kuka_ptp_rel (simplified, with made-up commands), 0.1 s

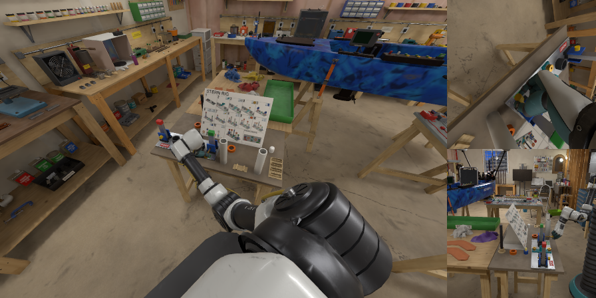R joints 25 2 83 -14 -86 -49, 514 -330 923, -13 -65 -75, 75 43 -50, 6, tips 15 32 125, 15 62 125, 7 45 63, -10 42 56, -22 42 51. Torso joints 444. Base. Head -41 47. Camera 52 -56 1546, 51 -45 -73, -66 -75 0

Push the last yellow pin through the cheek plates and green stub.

PTP_REL {A1 0.44, A2 0.50, A3 -0.83, A4 0.49, A5 0.41, A6 0.00}
GRIP(0.0)
